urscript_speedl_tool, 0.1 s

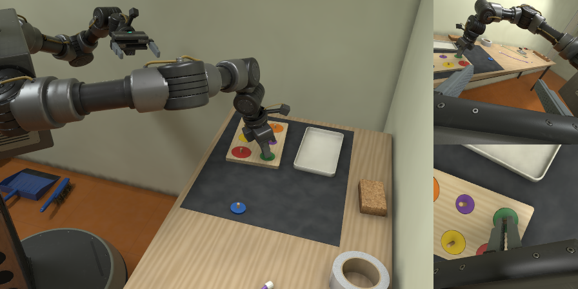R 154 749 1009, 30 95 10, 33 0 -94, 6. L -240 546 1250, 45 10 -89, -87 -16 -46, 110. Camera 778, 0 58 81, 100 -1 0

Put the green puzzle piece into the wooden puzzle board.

speedl(in_tool([0.000, 0.000, 0.000, 0.00, 0.00, 0.00]), a=5) # right
rq_move(185) # right
speedl(in_tool([0.000, 0.000, 0.000, 0.00, 0.00, 0.00]), a=5) # left
rq_move(0) # left
